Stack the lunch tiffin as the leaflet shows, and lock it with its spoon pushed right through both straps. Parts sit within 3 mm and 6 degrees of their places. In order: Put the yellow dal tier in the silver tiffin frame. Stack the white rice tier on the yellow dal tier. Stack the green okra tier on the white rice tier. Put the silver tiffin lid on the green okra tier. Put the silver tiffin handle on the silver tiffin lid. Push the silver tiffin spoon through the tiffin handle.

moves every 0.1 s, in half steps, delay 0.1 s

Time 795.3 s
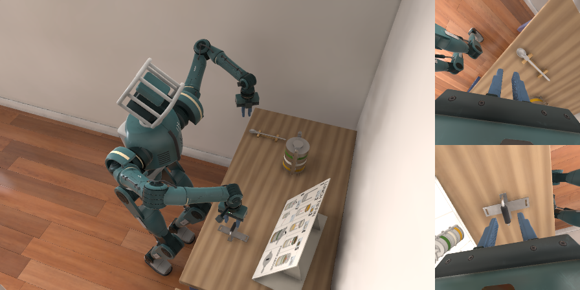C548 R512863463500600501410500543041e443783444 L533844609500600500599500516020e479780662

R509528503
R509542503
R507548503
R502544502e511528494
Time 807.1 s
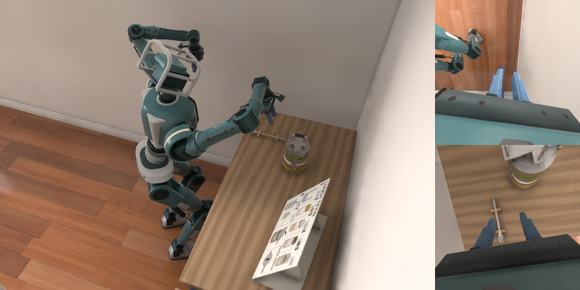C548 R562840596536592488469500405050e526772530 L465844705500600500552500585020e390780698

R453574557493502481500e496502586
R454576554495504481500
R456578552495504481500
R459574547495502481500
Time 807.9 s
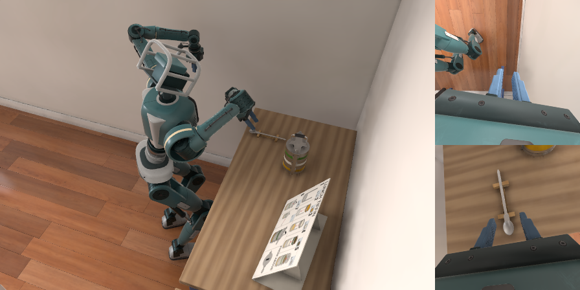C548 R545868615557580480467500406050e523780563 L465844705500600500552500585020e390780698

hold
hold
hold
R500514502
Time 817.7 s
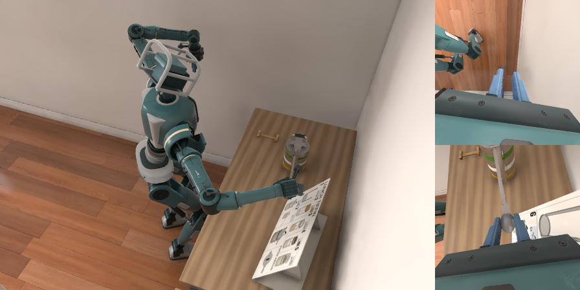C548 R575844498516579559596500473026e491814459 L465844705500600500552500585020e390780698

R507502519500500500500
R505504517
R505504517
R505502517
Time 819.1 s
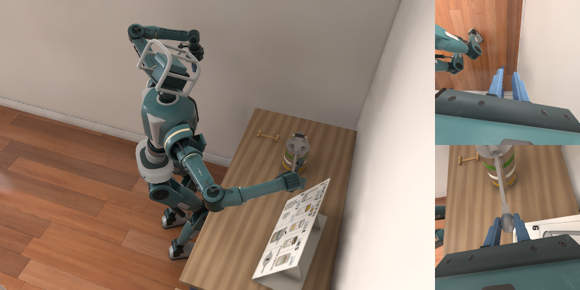C548 R577845505516579559596500473026e494812461 L465844705500600500552500585020e390780698

R509500533
R514500548
R516498560
R517498564
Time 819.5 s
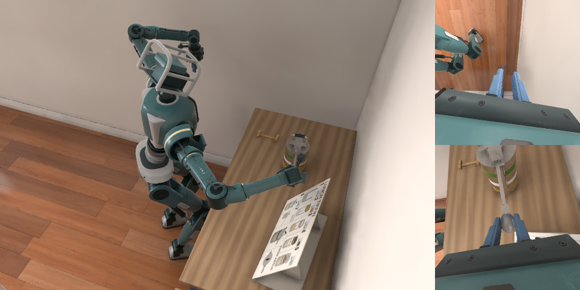C548 R579845514516579559596500473026e497810462 L465844705500600500552500585020e390780698

R516500560e525474518
R515500556
R514498550
R511500541
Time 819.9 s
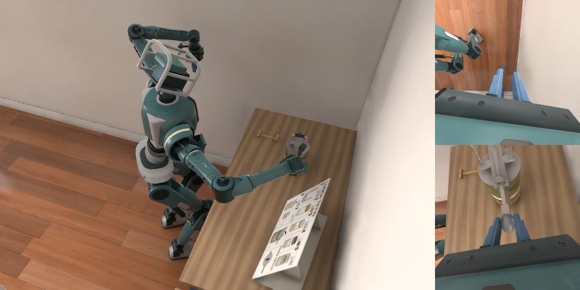C548 R583845528516579559596500473026e504804467 L465844705500600500552500585020e390780698

R510500535
R509498531
R509500527
R506500523
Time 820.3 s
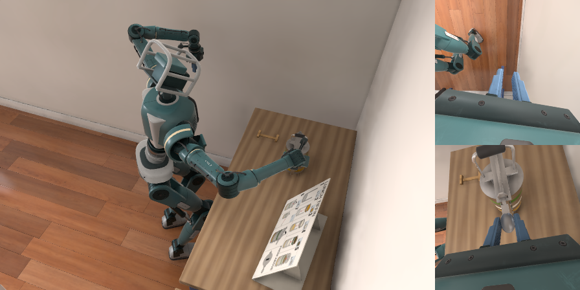C548 R585844535516579559596500474026e507802470 L465844705500600500552500585020e390780698

R505500515
R501500508
R501500504
hold
hold
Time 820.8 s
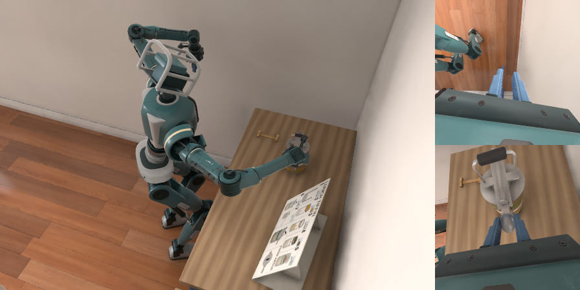C548 R586845537517579559596500473026e509801471 L465844705500600500552500585020e390780698

R500500502500500500526
hold
hold
hold
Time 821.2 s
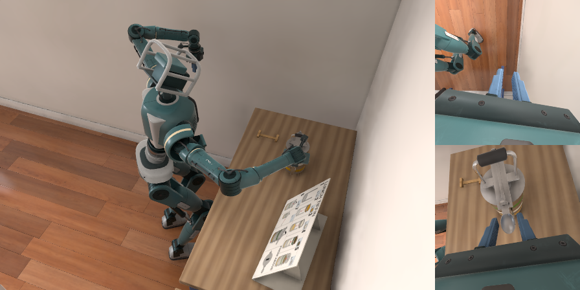C548 R586845538517579559596500473043e509801471 L465844705500600500552500585020e390780698

hold
hold
R500496498
R499490492
R495480485
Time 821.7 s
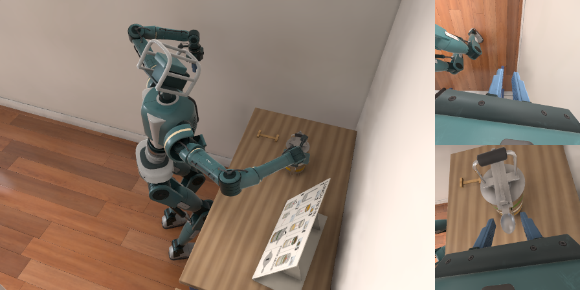C548 R586844538517579559596500473052e509801471 L465844705500600500552500585020e390780698

R492468479
R491456471
R490446463
R490442461
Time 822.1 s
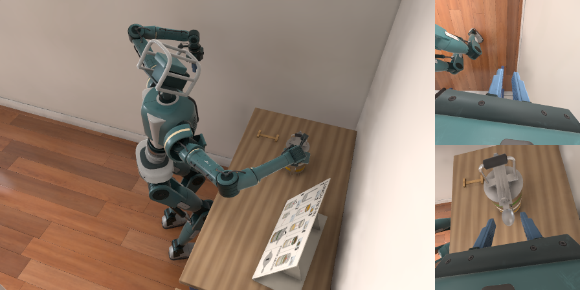C548 R584836532517579559596500473052e506801469 L465844705500600500552500585020e390780698

R490442461
R491450467
R492466475
R496482487
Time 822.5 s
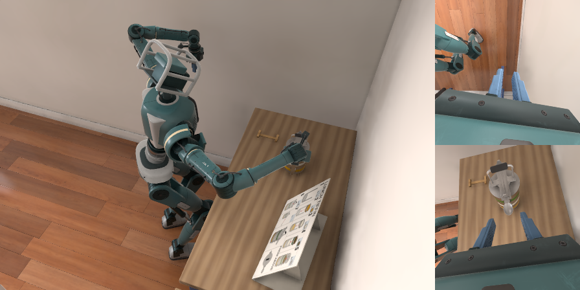C548 R582824524517579560596500473052e504800468 L465844705500600500552500585020e390780698

hold
R500498500
hold
hold
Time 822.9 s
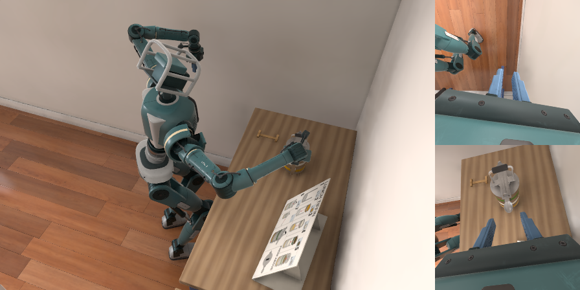C548 R582822523517579559596500473052e504800468 L465844705500600500552500585020e390780698

hold
hold
hold
hold
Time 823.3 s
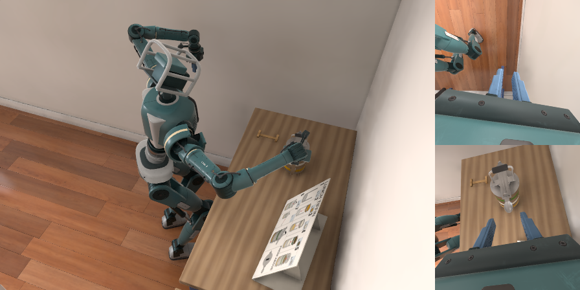C548 R582822523517579559596500473052e504800468 L465844705500600500552500585020e390780698

hold
hold
hold
hold
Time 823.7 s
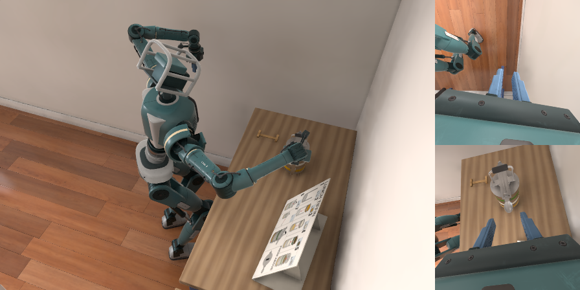C548 R582822523517579559596500473052e504800468 L465844705500600500552500585020e390780698

done
